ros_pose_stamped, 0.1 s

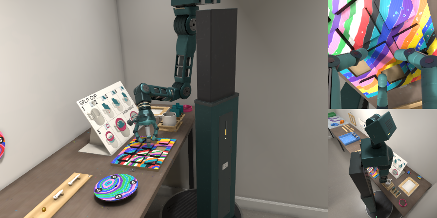R 32 353 48, -1 2 -100, 86 -51 -2, 55, tips 0 -38 152, 29 17 152, -32 18 152. Base. Camera -887 1048 602, 71 -63 -33, -68 -73 -6
pose: {position: {x: 0.0318, y: 0.3531, z: 0.0484}, orientation: {x: -0.869, y: -0.494, z: -0.002, w: 0.011}}
gripper: {position: 0.0552}
thumb: {thumb_x: 0.0000, thumb_y: -0.0379, thumb_z: 0.1519}
index: {index_x: 0.0286, index_y: 0.0165, index_z: 0.1519}
middle: {middle_x: -0.0318, middle_y: 0.0183, middle_z: 0.1521}
base: {forward: 0.0000, left: 0.0000, turn_left: 0.000}

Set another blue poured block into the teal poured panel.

pose: {position: {x: 0.0576, y: 0.3583, z: 0.0884}, orientation: {x: -0.856, y: -0.512, z: -0.030, w: 0.067}}
gripper: {position: 0.0680}
thumb: {thumb_x: 0.0000, thumb_y: -0.0426, thumb_z: 0.1519}
index: {index_x: 0.0362, index_y: 0.0213, index_z: 0.1517}
middle: {middle_x: -0.0366, middle_y: 0.0212, middle_z: 0.1521}
